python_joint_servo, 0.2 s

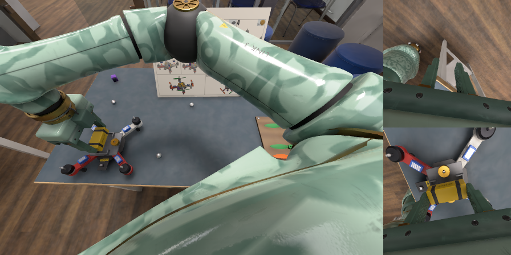R joints 105 -12 -94 75 129 -104 57, 426 137 96, 0 0 -100, 89 -46 0, 69. L joints 75 82 -56 94 130 -124 -34, 438 519 121, 0 0 -100, 100 3 0, 31. Torso joints 278. Base. Head -29 60. Camera 149 -31 435, 44 -24 -87, -48 -88 0
right.servo_j([1.832, -0.207, -1.645, 1.312, 2.249, -1.813, 0.990])
right.gripper.move(0.069)
left.servo_j([1.313, 1.424, -0.976, 1.647, 2.272, -2.159, -0.588])
left.gripper.move(0.031)
torso.move(0.278)
base.move(0.000, 0.000, 0.000)
head.move(-0.498, 1.050)

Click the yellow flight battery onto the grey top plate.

right.servo_j([1.830, -0.204, -1.646, 1.314, 2.245, -1.811, 0.987])
right.gripper.move(0.058)
head.move(-0.496, 1.049)
